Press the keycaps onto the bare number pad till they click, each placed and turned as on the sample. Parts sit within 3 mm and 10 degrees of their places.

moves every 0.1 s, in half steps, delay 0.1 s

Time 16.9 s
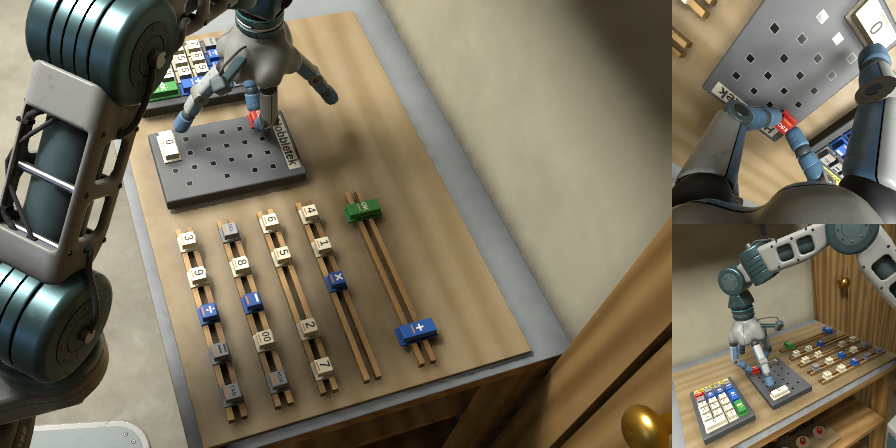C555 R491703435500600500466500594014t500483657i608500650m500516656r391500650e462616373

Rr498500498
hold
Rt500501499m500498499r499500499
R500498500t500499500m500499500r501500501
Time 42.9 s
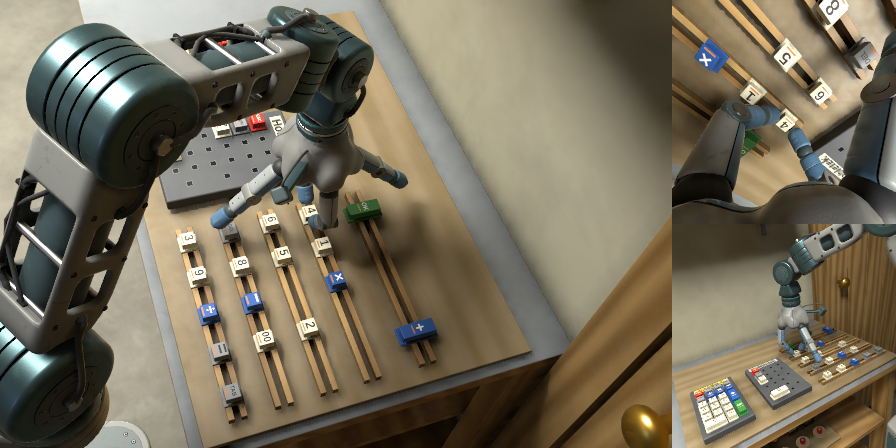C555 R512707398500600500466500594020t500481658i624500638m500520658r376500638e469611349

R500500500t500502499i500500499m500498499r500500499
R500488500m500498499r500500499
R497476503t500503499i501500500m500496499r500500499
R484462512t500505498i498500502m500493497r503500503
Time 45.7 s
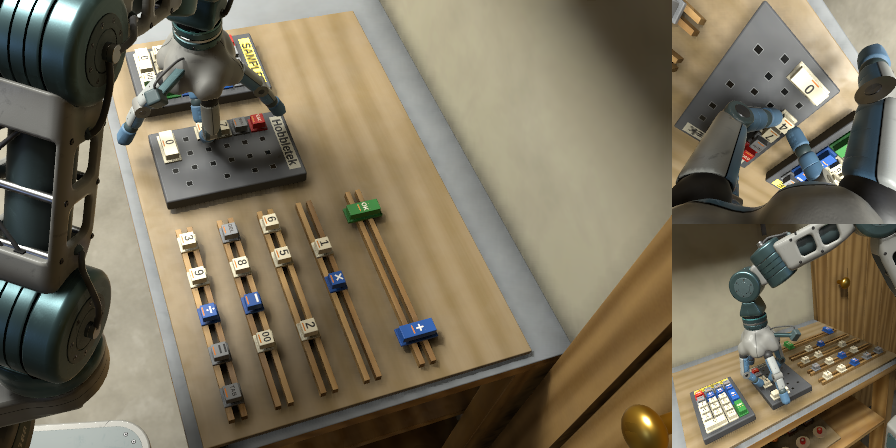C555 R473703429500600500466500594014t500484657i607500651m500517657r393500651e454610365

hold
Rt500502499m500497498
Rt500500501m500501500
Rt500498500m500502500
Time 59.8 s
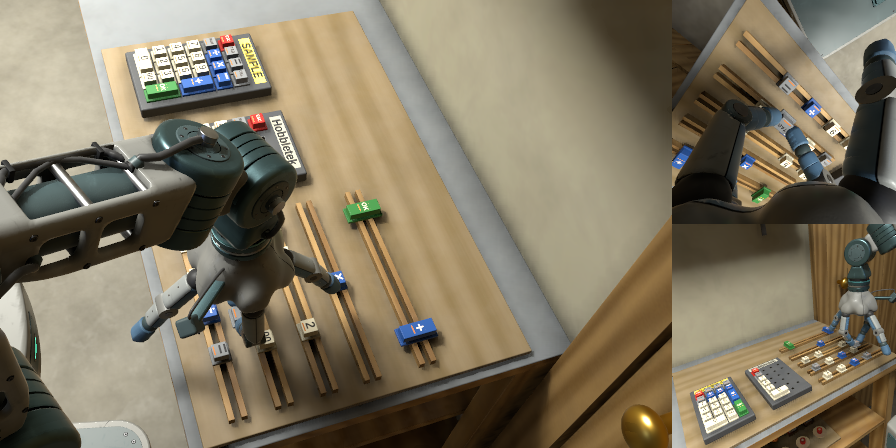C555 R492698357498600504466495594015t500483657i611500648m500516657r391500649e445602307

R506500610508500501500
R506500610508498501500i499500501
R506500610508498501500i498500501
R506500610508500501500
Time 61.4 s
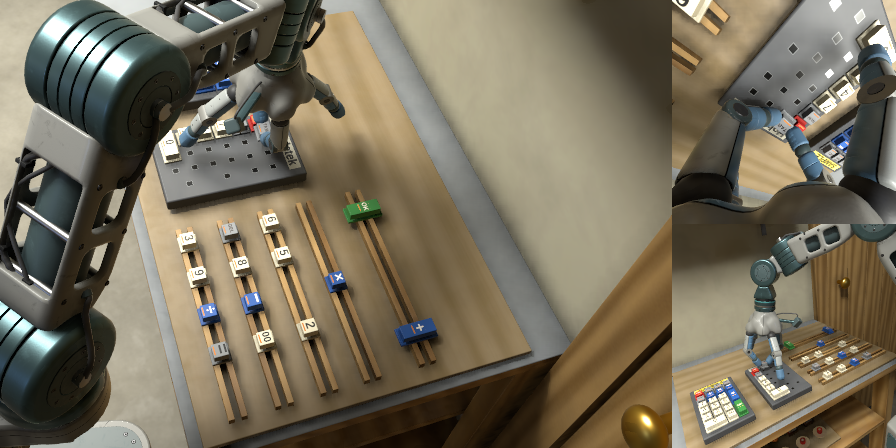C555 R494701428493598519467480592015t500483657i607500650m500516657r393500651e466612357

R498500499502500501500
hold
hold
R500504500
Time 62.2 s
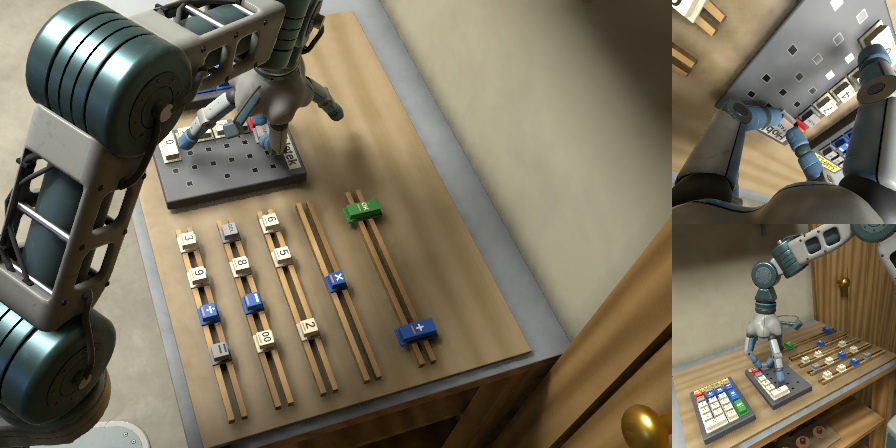C555 R494703428493598520467479592015t500483657i607500650m500516657r393500651e466613357

hold
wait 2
Rt500502499m500498499
Rt500500499m500499500
Rt500498500m500502500
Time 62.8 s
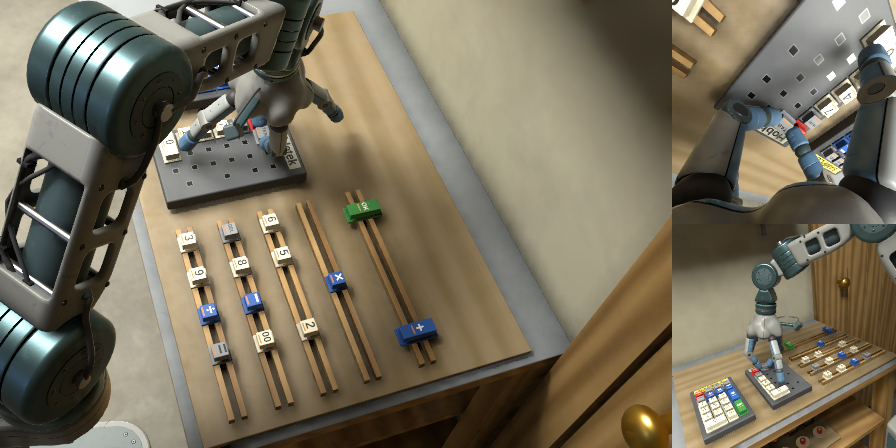C555 R494704428493598520467479592015t500483657i607500650m500516657r393500651e467613357

Rt500496500m500504500
Rt500494500i505500497m500508500r495500497
Ri510500494m500509501r489500493
Rt500497501i513500491m500509501r487500491
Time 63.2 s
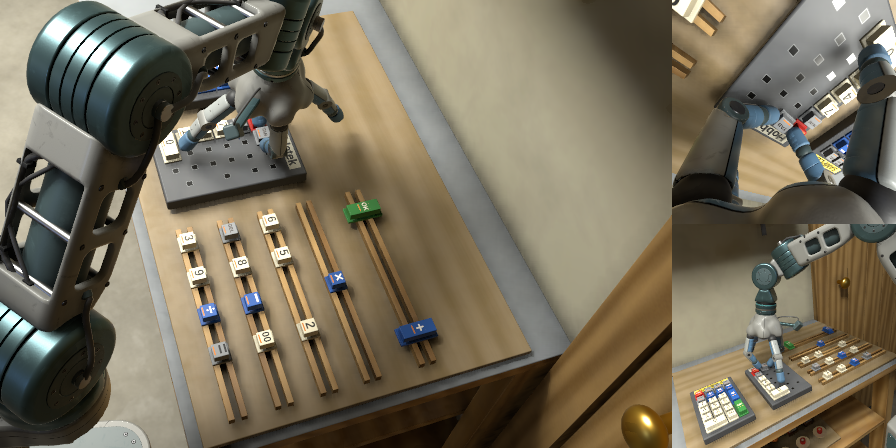C555 R494704428493598520467479592021t500478657i608500650m500518656r392500650e467613357

Ri511500492m500509502r490500492
R500498500498500499500i507500494m500508502r493500494
R502492496i504500496
R505490489495500498500m500500501r497500497
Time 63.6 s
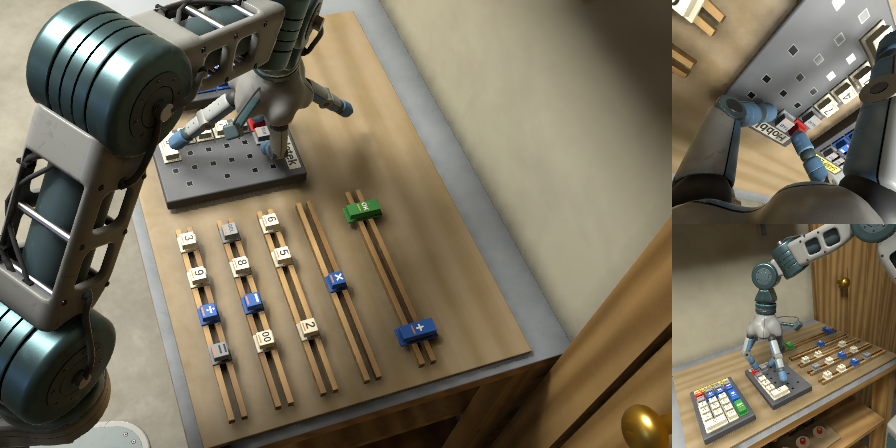C555 R494703428493598519467479592033t500475658i621500641m500527657r379500641e466613357

R509492475491500496500i502500498m500497500
R510502474490500498500m500496500
R507512485m500497499
R502520495498500499500
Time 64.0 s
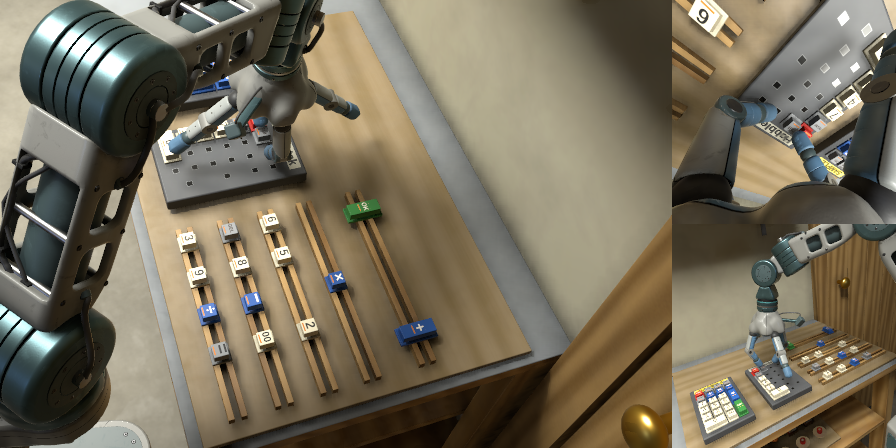C555 R495702424495599515466485593032t500475658i624500638m500526658r376500639e466612356

R501524498m500499500
R502526496
R502524496
R502512495m500500502
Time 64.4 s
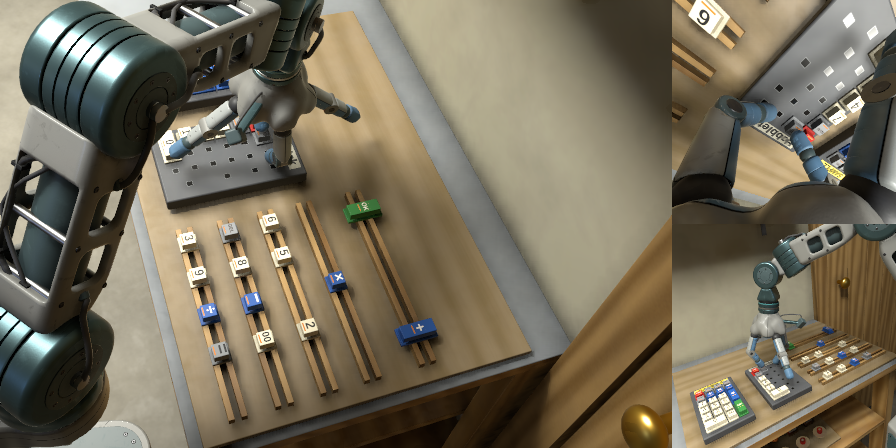C555 R495703424495599516466483592030t500475658i624500638m500524656r376500639e466612356

R502492495
R499480487m500500503
R494480473496500498500m500499501
R486488448495500498500
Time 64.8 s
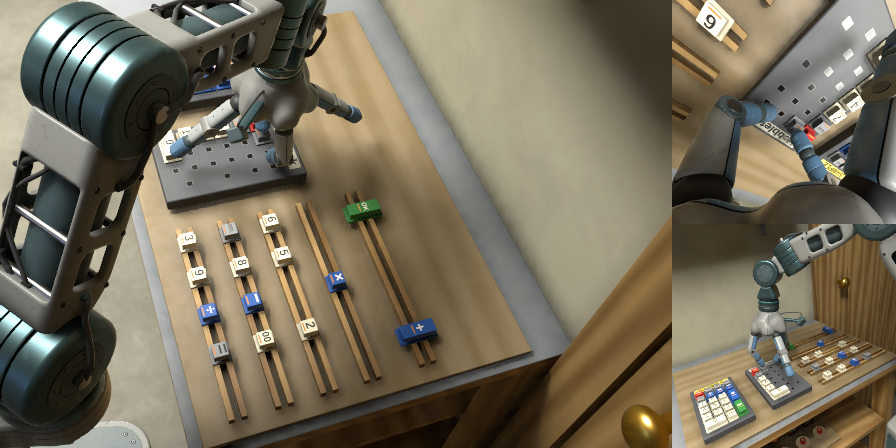C555 R496702423495599514466485593031t500475658i624500638m500525658r376500639e466612355

R481494424495500498500m500500499
R477494409494500499500
R476496402492500499500e474482425
R477500404492500499500
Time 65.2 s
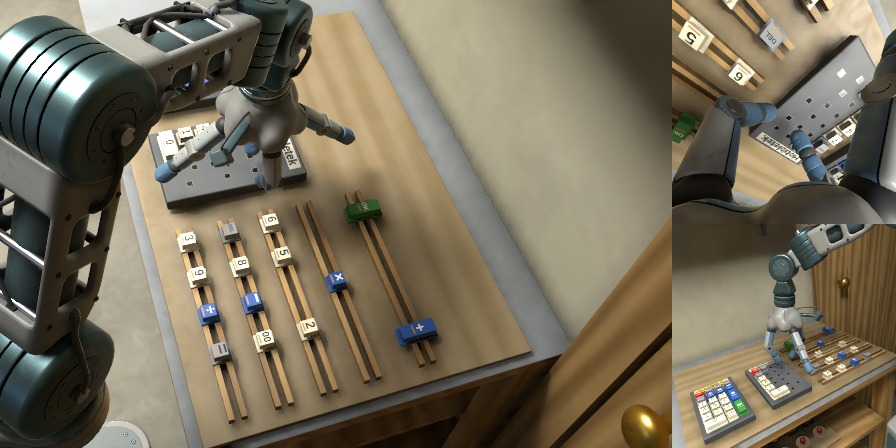C555 R492700408496599511466488593030t500475658i624500638m500524658r376500638e461607344

R475500404492500499500
R477500404492500499500
R477500404492500499500
R478500403494500499500
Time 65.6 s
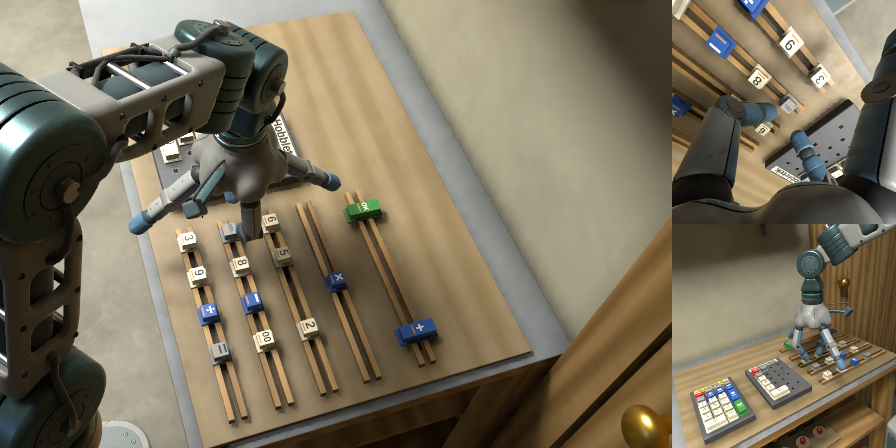C555 R488700388498600506466494594030t500475658i624500638m500525658r376500638e455604328

R475500404494500499500
R478504411492500499500
R482514428
R488520449496500500500
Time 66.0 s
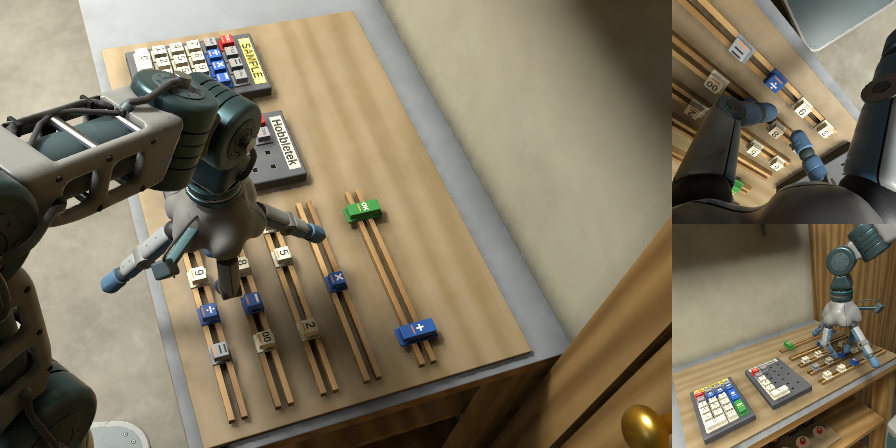C555 R483700368500600502466498594030t500475658i624500638m500525658r376500638e447602314

R491518465
R495510482
R499504493
hold
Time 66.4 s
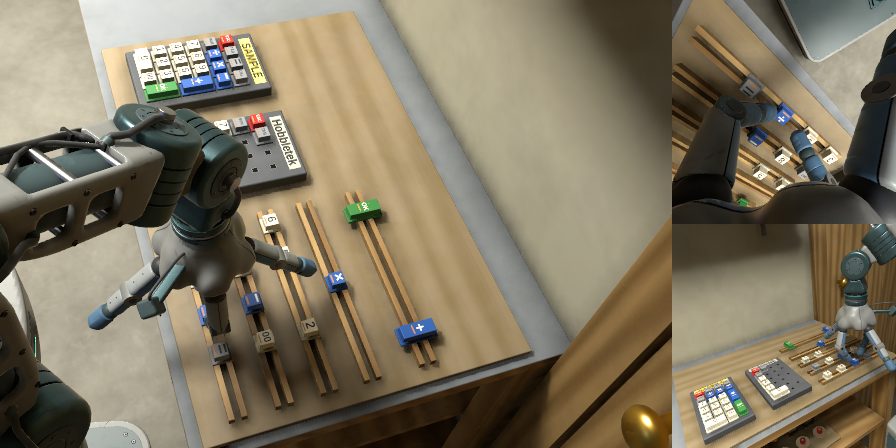C555 R481703360500600501466499594030t500475658i624500638m500525658r376500638e445602309

hold
hold
R500510500t500505500m500495500
R501520498
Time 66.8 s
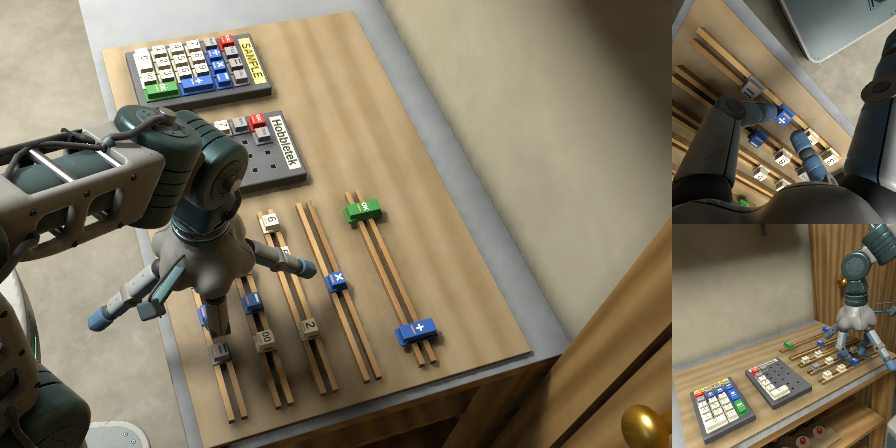C555 R482704359500600500466500594030t500475658i624500638m500525658r376500638e445602309

R501520498t500506500m500495500
R500514500t500506500m500494500
R500508500t500502499m500497499
R500500500t500504498i497500503m500493497r503500502
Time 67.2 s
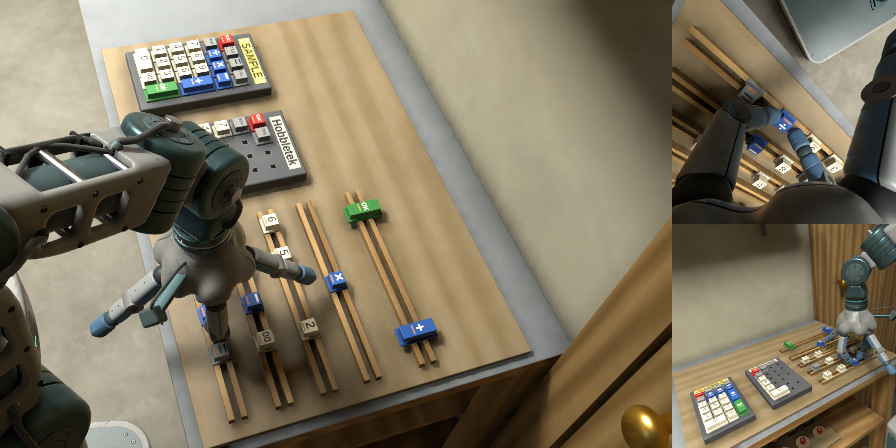C555 R482707359500600500466500594018t500482658i624500638m500519658r376500638e446602311

R500488500t500504498i494500505m500493497r505500505
R501476503i493500506r507500506
R503464519i494500505r507500505
R504456539504500502500i493500505r506500504
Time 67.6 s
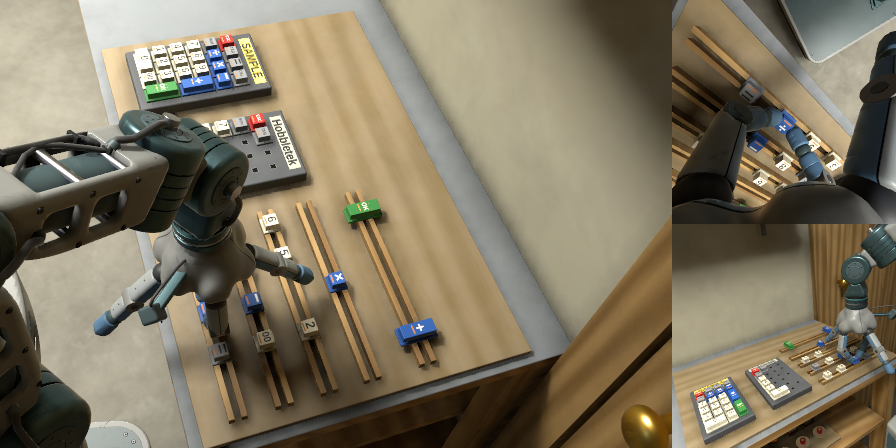C555 R482705359500600500466500594015t500484657i619500642m500517657r381500642e446602310

R509464569505500502500i494500504r506500504
R512478591507500503500i495500503r507500504
R511492603509500504500i494500504
R511498603510500502500r504500503
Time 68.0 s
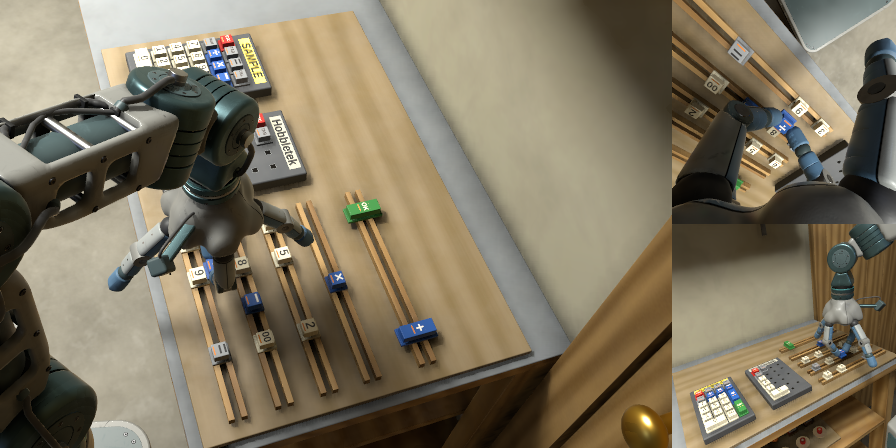C555 R483698372498600504466496594014t500484657i612500648m500517657r389500648e448602316

R512500602510500502500
R514500602510500502500
R514500602510500502500
R512500602510500502500
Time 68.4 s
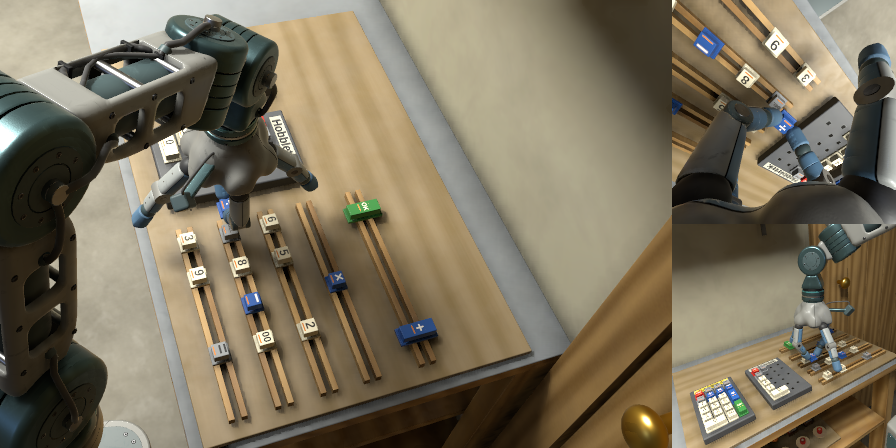C555 R485698394496599510466489594014t500484657i607500651m500517657r392500650e455604331

R511500603512500503500
R512500602512500503500
R510504585510500502500
R507510567
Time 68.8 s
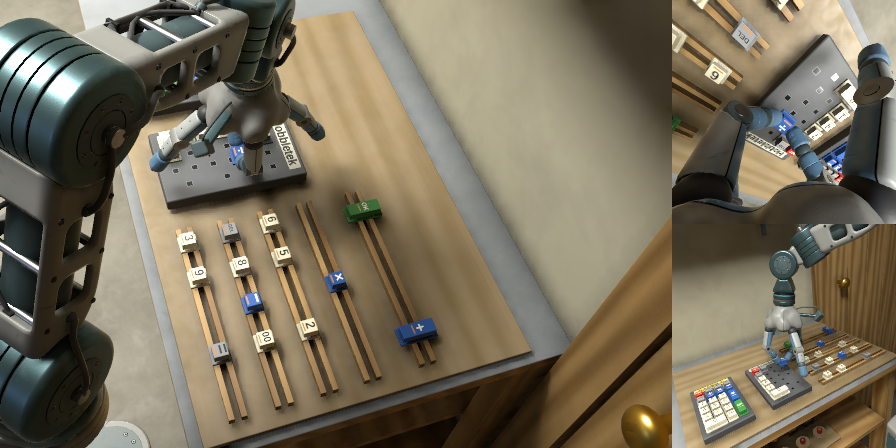C555 R487698416493598516467482593014t500484657i607500651m500517657r392500651e461607346

R505516537504500500500
R502520514
R501514503
R500506500
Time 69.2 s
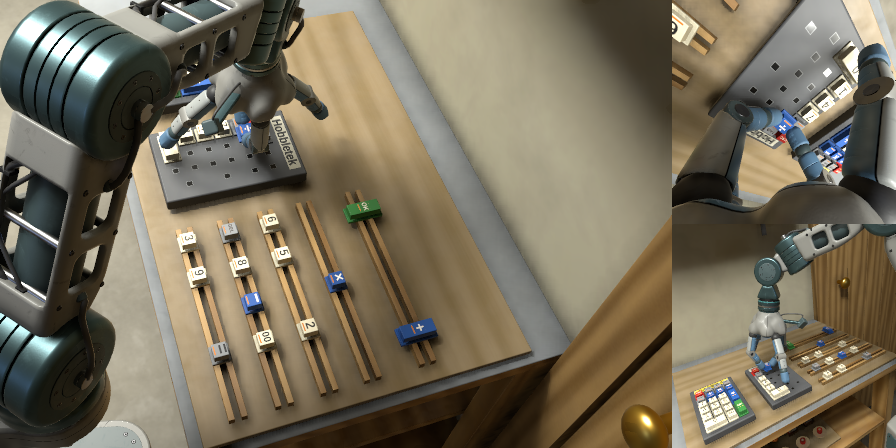C555 R488701426493598519467480592014t500484657i607500651m500517657r392500651e463610354

hold
hold
R501504498
R498508499
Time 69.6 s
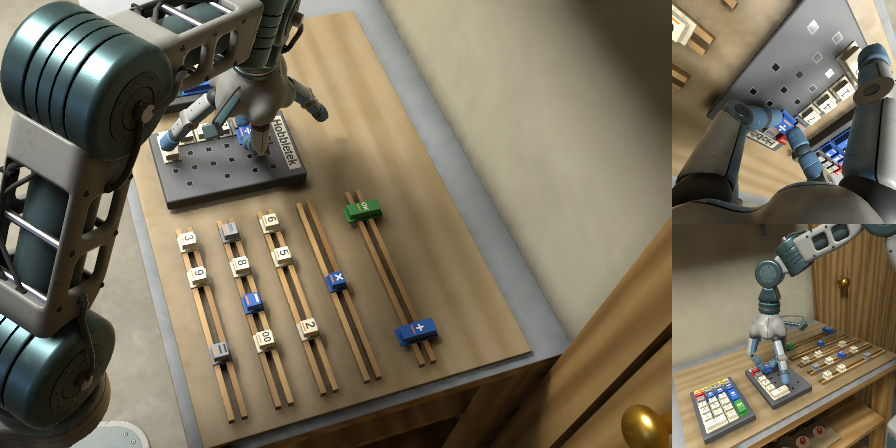C555 R488701426493598519467479592014t500484657i607500651m500517657r392500651e463610354

R498510499
R500510500
hold
hold
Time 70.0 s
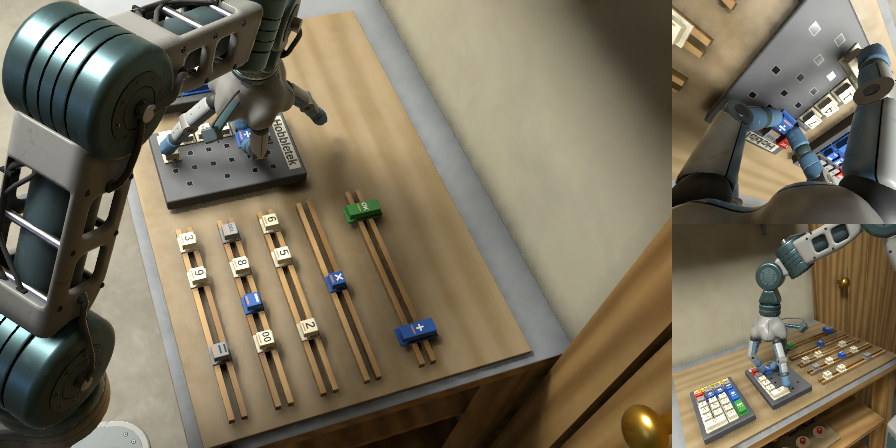C555 R488703426493598519467479592014t500484657i607500651m500517657r392500651e464611354

hold
Rt500503499m500496498
Rt500501499m500499499
Rt500499500m500501500
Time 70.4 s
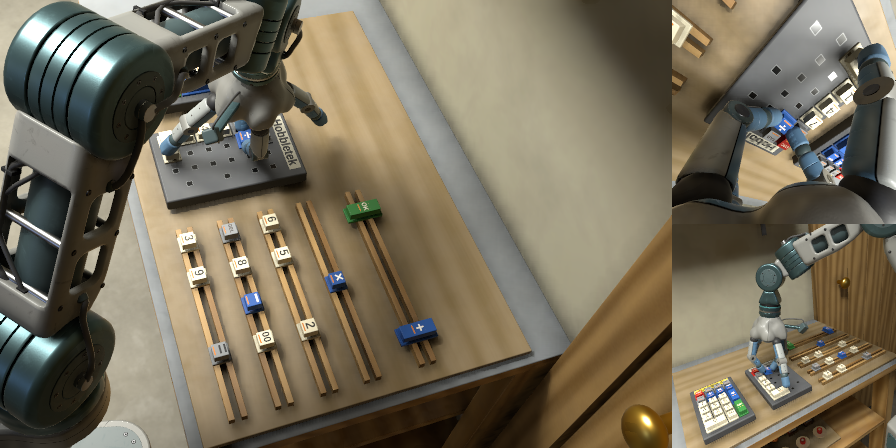C555 R488704426493598519467479592015t500483657i607500651m500517657r392500651e464611354

Rt500497500m500503500
Rt500495500m500505500
Rt500493500i508500495m500508500r492500495
Rt500495500i512500491m500508500r488500491
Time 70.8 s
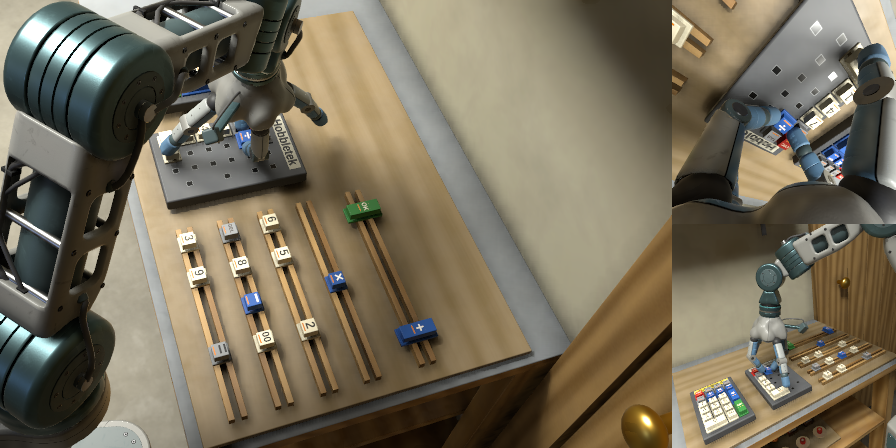C555 R488704426493598519467479592019t500480657i607500651m500519657r392500651e464611354

Ri512500491m500508501r488500491
R499498502i509500492m500508502
R500494500i506500495m500503501r494500495
R502490495498500499500m500499501
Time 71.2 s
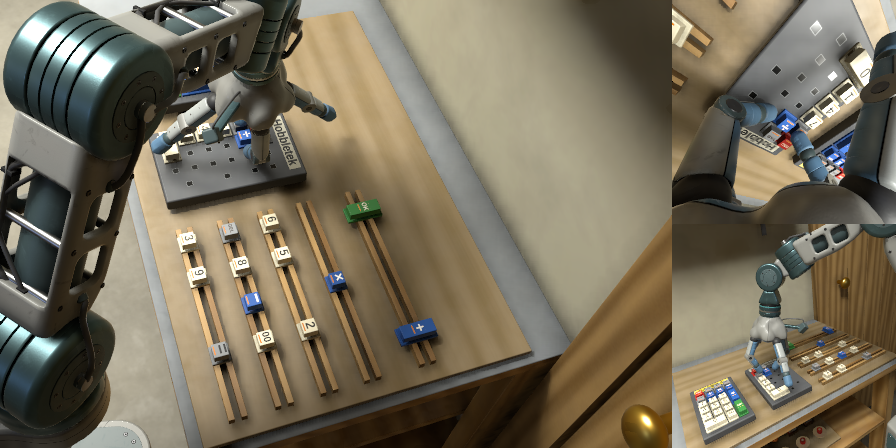C555 R488703426493598519467479592032t500475657i620500642m500526657r380500642e464611354

R506492481493500497500i502500498m500497500
R509496471489500495500
R505508478r499500499
R504518491
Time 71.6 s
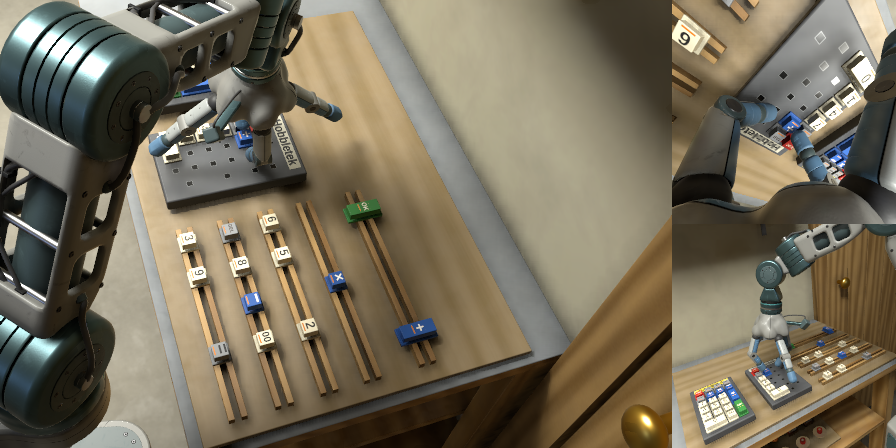C555 R489702422495599515466484593031t500475657i623500639m500525657r377500639e463610353

R501522498
R501526498
R501526498
R502520496m500502502
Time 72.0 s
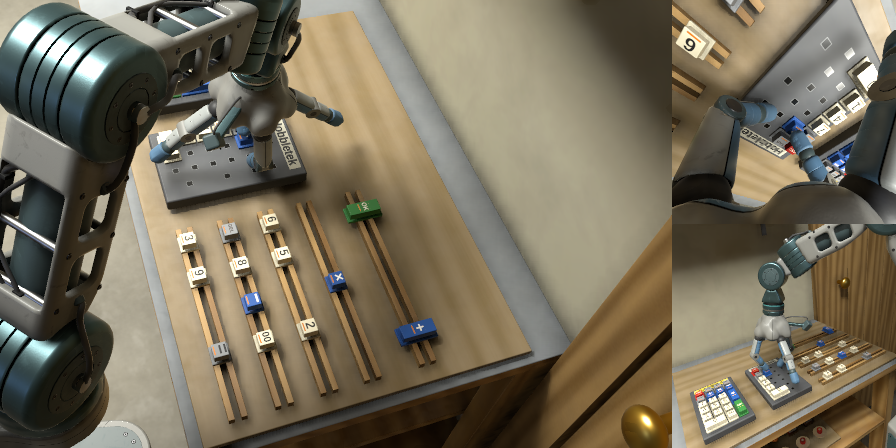C555 R489703422495599516466483592029t500475657i624500638m500523655r376500638e463610353

R502502495m500503503
R501482492m500503504
R500478480494500499500
R499482462495500498500
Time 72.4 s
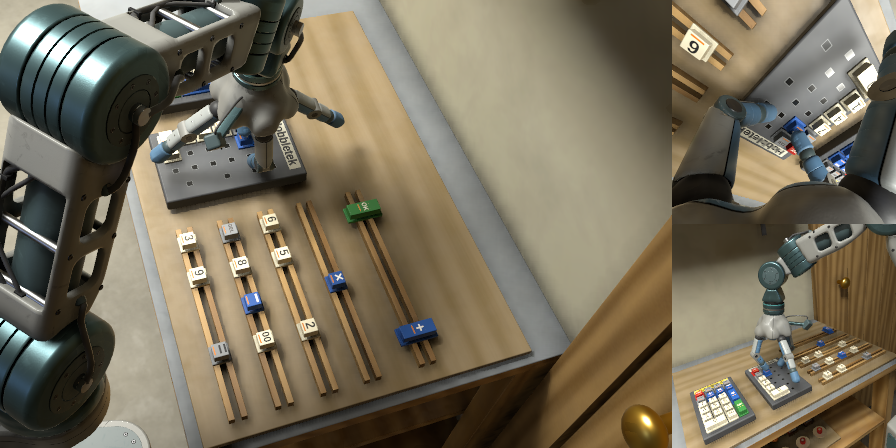C555 R490702421495599515466484593031t500475657i624500638m500525658r376500638e463610352

R499492434492500499500m500499499
R500494412490500498500
R497496403490500498500
R498498401491500496500
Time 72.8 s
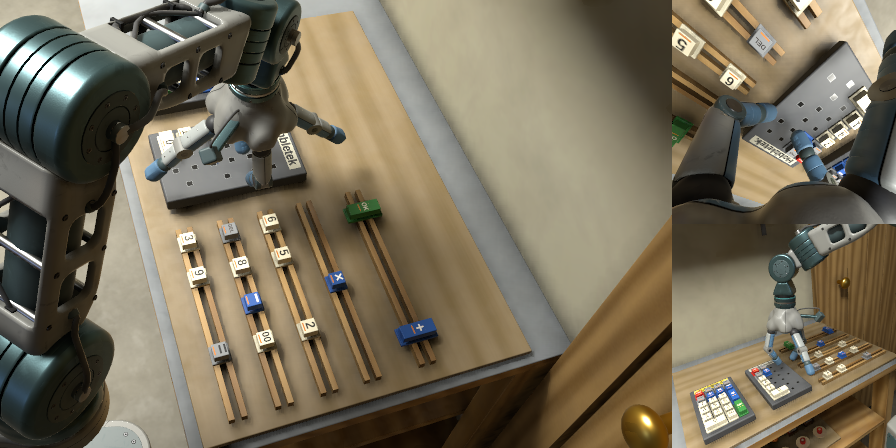C555 R490700408496599510466489593031t500475657i624500638m500525658r376500638e460607344

R498500401488500497500
R499502403488500497500
R499510419490500498500
R499518434
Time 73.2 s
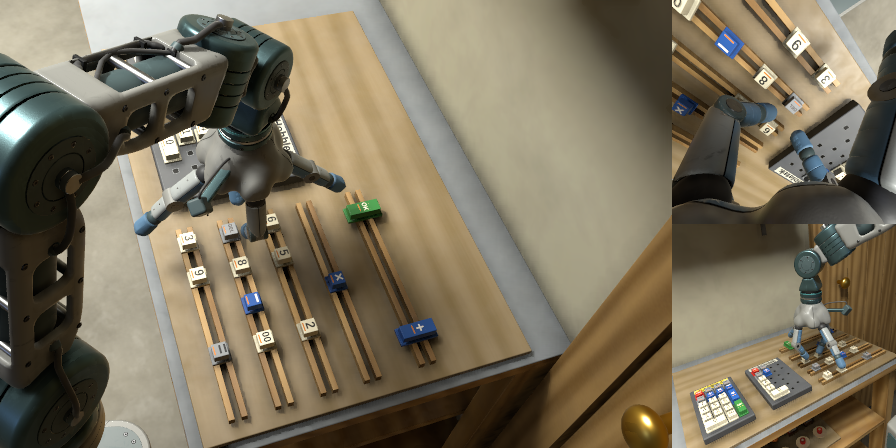C555 R490700387499600503466496594030t500475657i624500638m500525658r376500638e455604331

R500518456496500500500
R501514474
R500508489498500499500
hold
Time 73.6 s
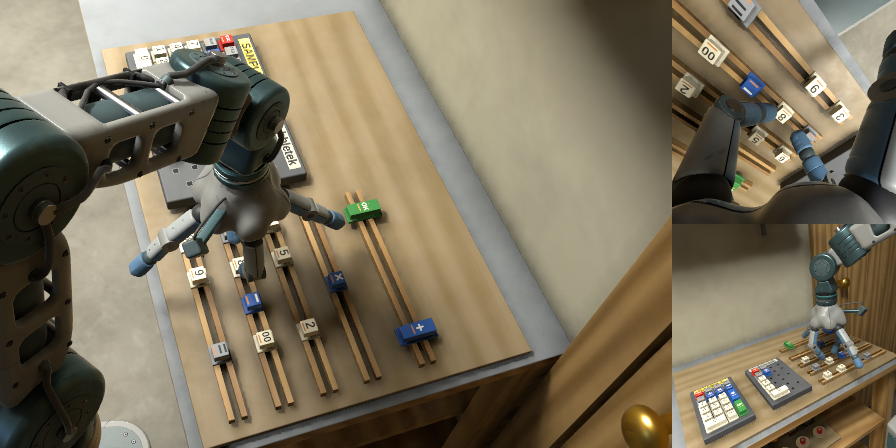C555 R490703377500600501466499594030t500475657i624500638m500525658r376500638e454603325

R498500499
hold
hold
R500510500t500505500m500495500
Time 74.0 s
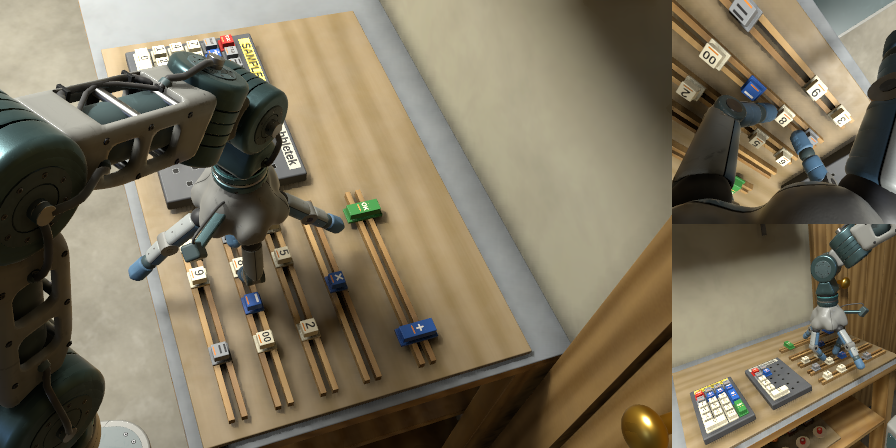C555 R490704376500600500466500594030t500475657i624500638m500525658r376500638e453603325

R500520500
R502520501t500505500m500495500
R500514500t500505500m500495500
R500508500t500501500m500498499
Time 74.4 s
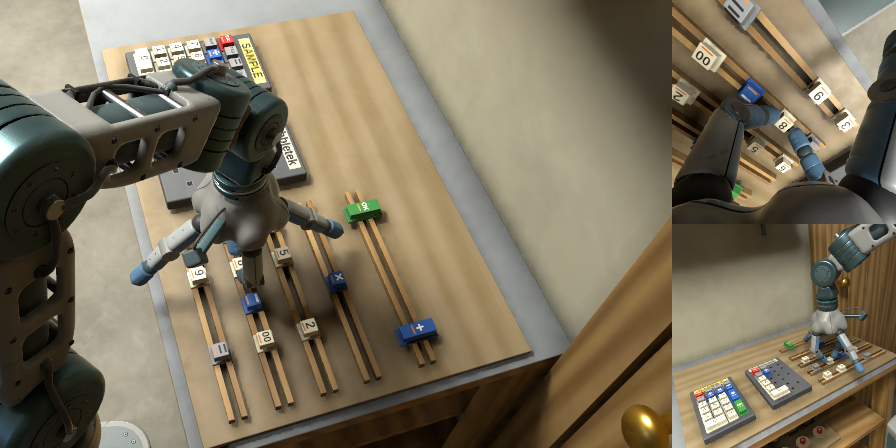C555 R490707376500600500466500594020t500481657i624500638m500520658r376500638e454603327

R500500500t500504498i497500503m500493497r502500502
R500488500t500501499i500500501m500497499r500500499
R499474502t500504499i497500503m500494498r502500502
R498462519502502501500i493500506r504500504
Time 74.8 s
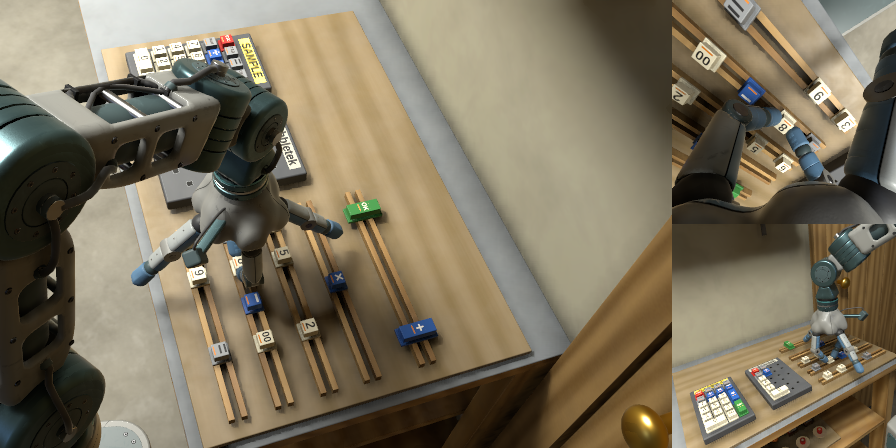C555 R490706376500600500466500594016t500483657i623500639m500517657r377500639e454603327

R495458541505502502500r506500505
R490466572509500504500i494500505r506500505
R486478596512500503500i496500503e518510539
R483490608514500504500r505500504e521512551
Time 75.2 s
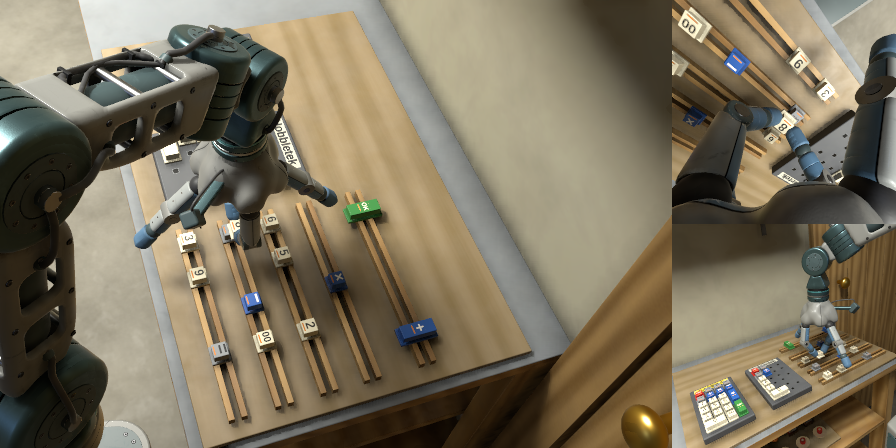C555 R488698388498600505466495594015t500483657i616500645m500517657r383500644e454603328

R483498606513500506500
R484500609515500505500i497500502
R483502606515498505500i497500502r500500499
R486504590514498504500
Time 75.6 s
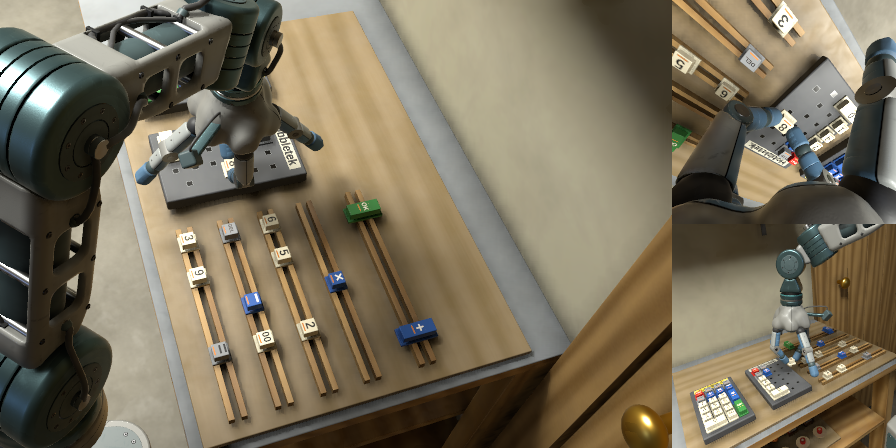C555 R484698411495599514467485593015t500483657i613500648m500517657r387500647e458606340

R491510570510500502500i497500502r501500500
R496518540r506500504
R497520516
R499514502502500501500
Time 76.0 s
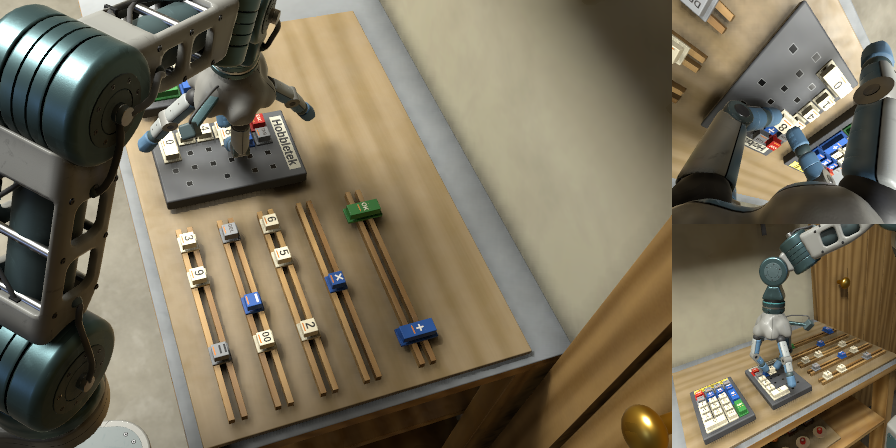C555 R482700423493598519467480592015t500483657i610500649m500517657r390500649e460608350

hold
hold
hold
hold
R500504500
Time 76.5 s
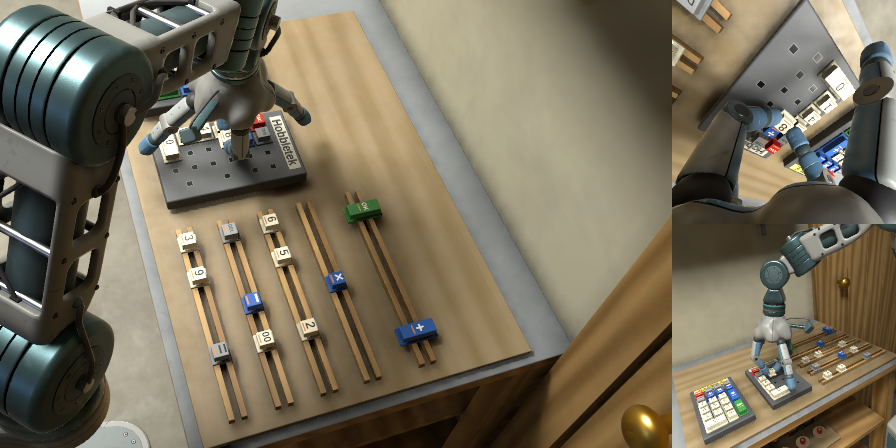C555 R482701423493598519467479592015t500483657i609500650m500517657r393500651e460609351

R497508501
R497510501
R500508500
hold
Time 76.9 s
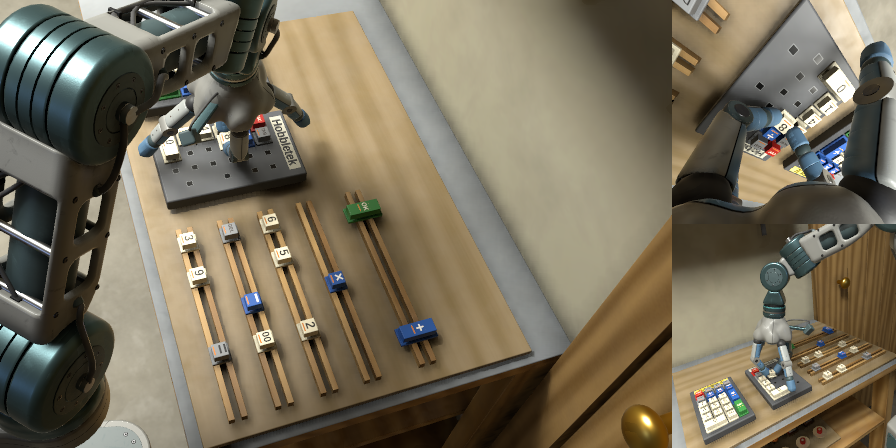C555 R482703424493598519467479592015t500483657i609500650m500517657r393500651e460609351

R500502500
hold
hold
hold
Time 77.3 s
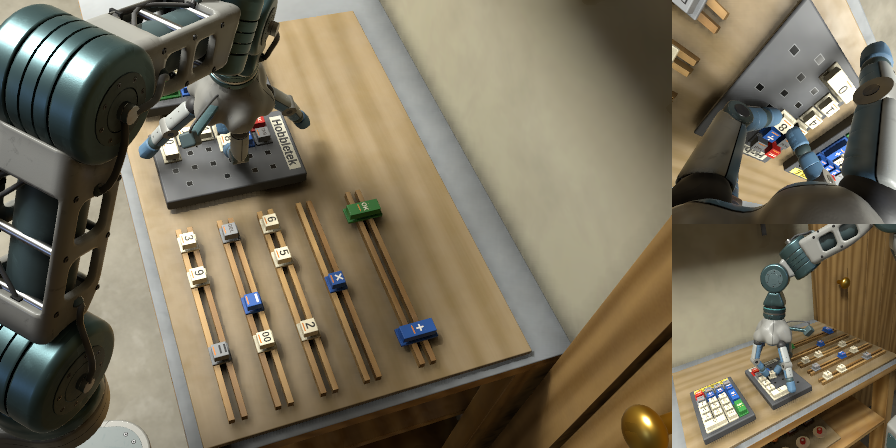C555 R482703424493598519467479592015t500483657i609500650m500517657r393500651e461609351

Rt500502499m500497499
Rt500500499m500499500
Rt500498500m500502500
Rt500496500m500504500
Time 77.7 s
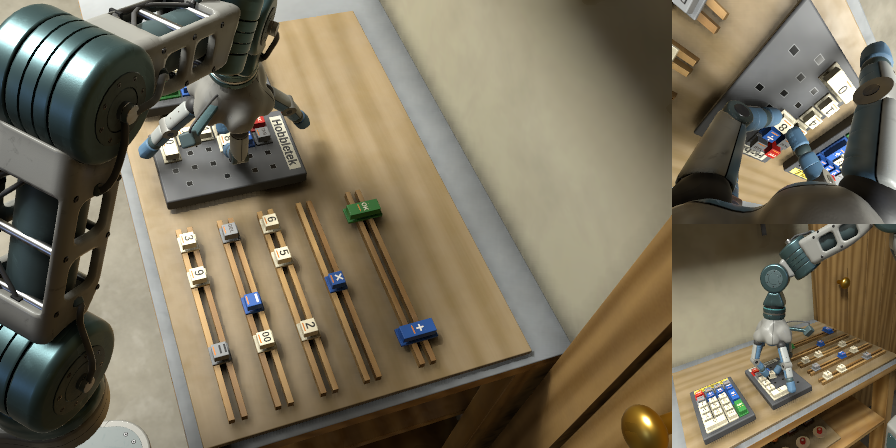C555 R482703424493598519467479592015t500483657i609500650m500517657r393500651e461609351

Rt500493500i504500497m500507500r495500497
Ri509500493m500508500r490500493
Ri511500491m500509500r488500491
R500500500i510500492m500509501r489500492
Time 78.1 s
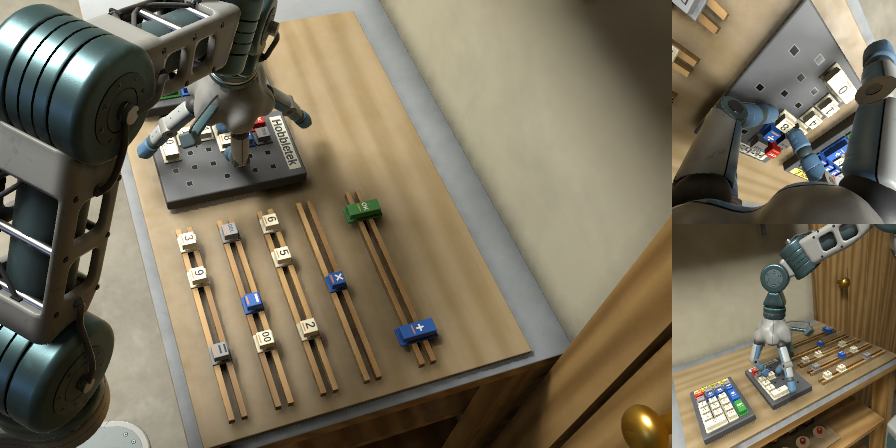C555 R482703423493598519467479592025t500476657i613500647m500520656r388500648e461609351

R501498498m500502501r492500494
R502492496498500499500i504500497m500498501
R503490488495500498500r498500498
R508492477491500496500i501500499m500498500r499500499
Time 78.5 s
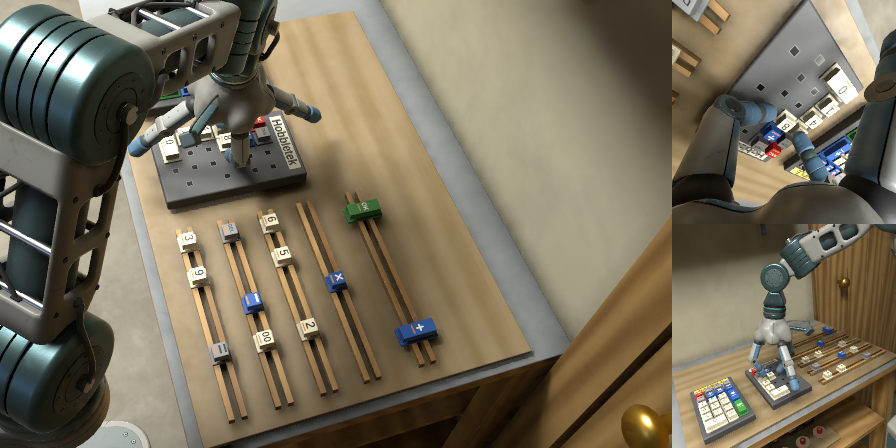C555 R482703423493598519467480592033t500475657i623500639m500527658r377500639e460609351

R510502474490500498500
R507514485
R502522496498500499500
R501524498
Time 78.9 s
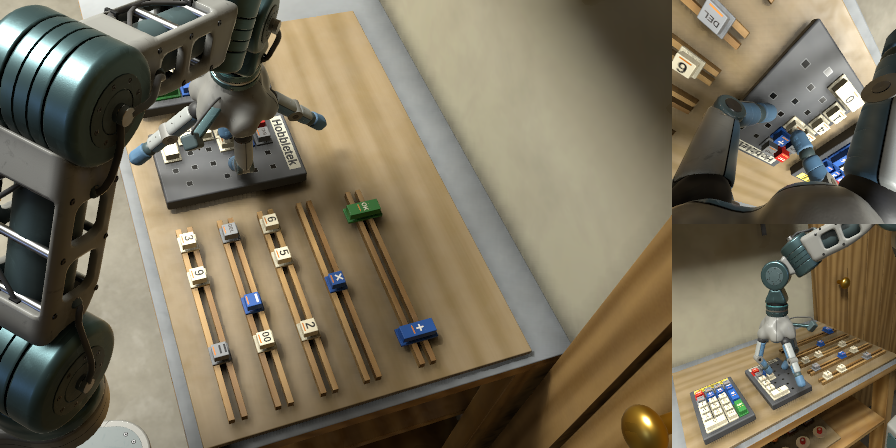C555 R484703419495599514466485593030t500475657i624500638m500524657r377500639e460609350

R502526496
R502524496m500502502
R502512496
R502492495m500503504
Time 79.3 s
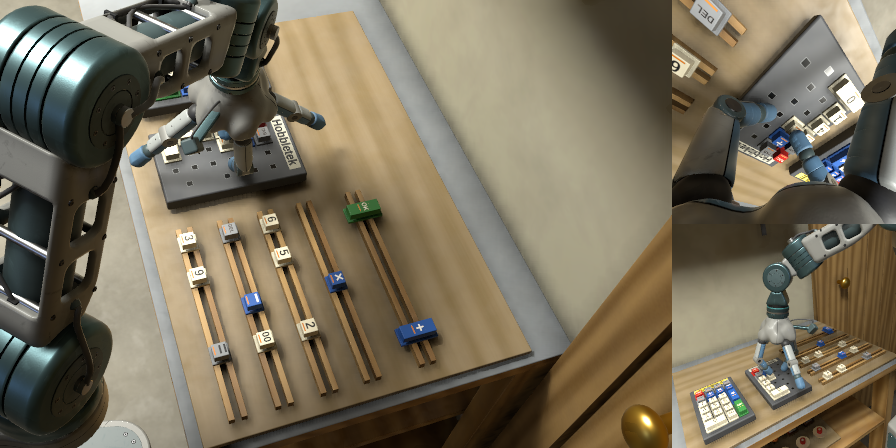C555 R483704420495599516466483592029t500475657i624500638m500523655r377500639e460609350

R505480489
R510480478495500498500
R522486455493500497500m500499499
R532492433492500499500
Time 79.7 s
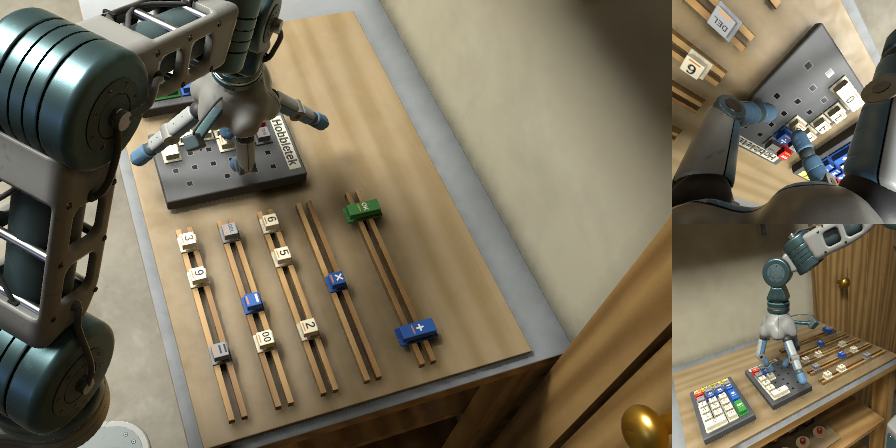C555 R485701417495599514466486593032t500475657i624500638m500526659r376500639e460608348

R540496419490500498500
R543498414491500496500
R542500416491500496500
R540500415490500498500
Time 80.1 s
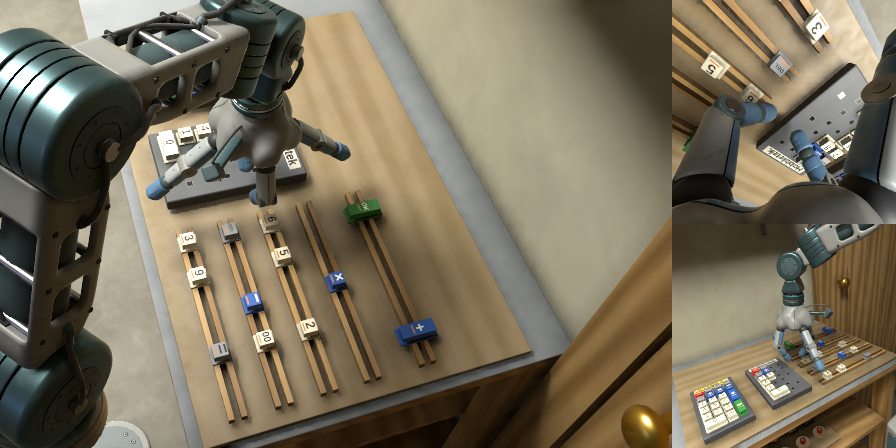C555 R493700401497600508466492594030t500475657i624500638m500524658r376500639e460606340

R537506422490500498500
R530514437491502496500
R522518455
R515516472496500498500
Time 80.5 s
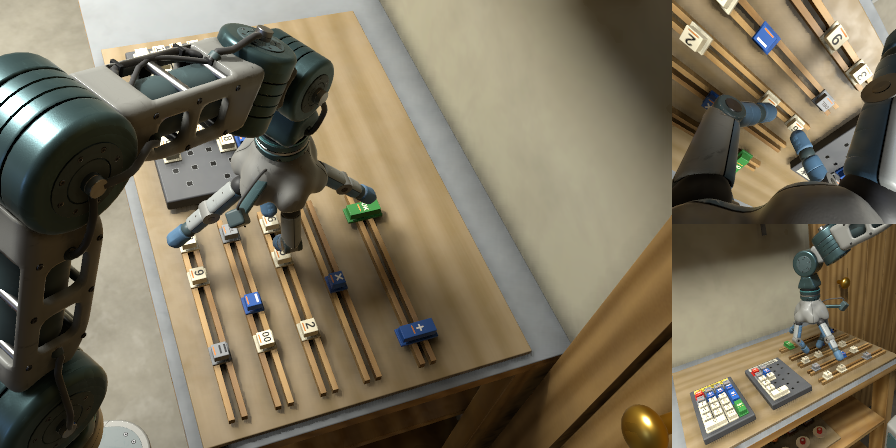C555 R501701385500600502466498594030t500475657i624500638m500524657r376500639e460605333

R509510484
hold
R501502498
hold
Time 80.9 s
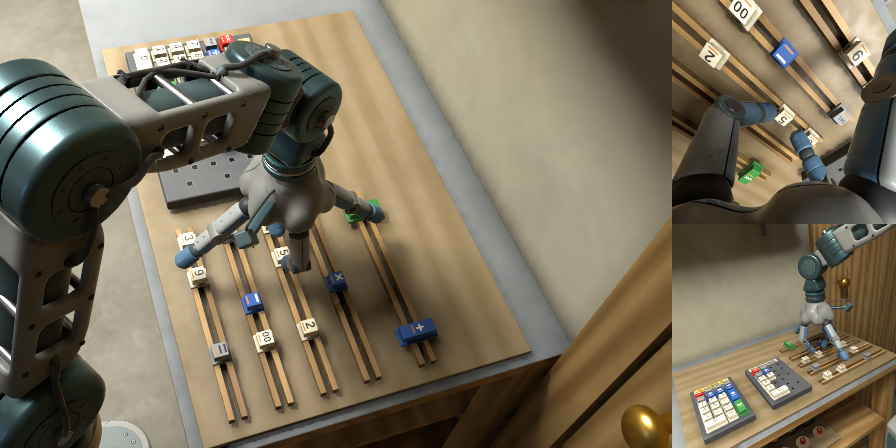C555 R503703381500600500466500594030t500475657i624500638m500524657r376500639e461606332

hold
R500510500t500505500m500495500
R500520500t500509500
R501522498t500504500m500495500
R500514500t500505500m500495500
